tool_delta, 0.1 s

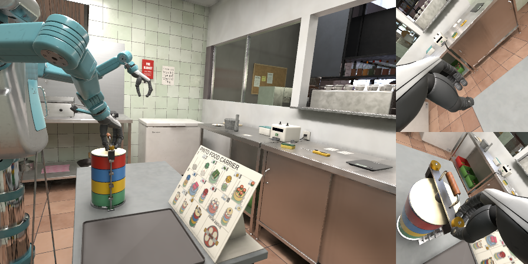R -333 225 903, 0 100 0, 46 0 89, 19, tips 16 30 124, 24 64 125, 6 64 125. L -314 22 1357, 0 100 0, -90 0 -44, 28, tips 15 -25 125, 21 -68 126, 4 -69 125. Base. Camera 1279, 1 16 99, 100 -6 0

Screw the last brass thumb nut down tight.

R500500500500500509485t502521493i499492497m499489496 L500500500500500500501t500500500i500500500m500500500 B500500500
